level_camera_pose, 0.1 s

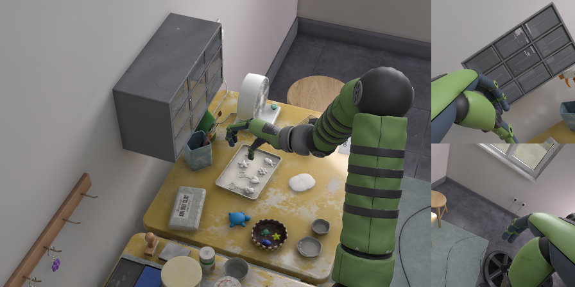R 674 981 1052, 0 100 0, 48 0 88, 118, tips 15 -28 141, 23 110 144, 6 110 144. L 40 1237 1188, -47 85 24, 76 53 -38, 46, tips 15 -10 147, 23 -71 144, 6 -71 144. Camera 1563, -2 72 70, 100 3 0
R668745513500600500548500588118t500500500i500500500m500500500 L510809547453585524576553462046t500500500i500500500m500500500

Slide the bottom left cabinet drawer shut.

done
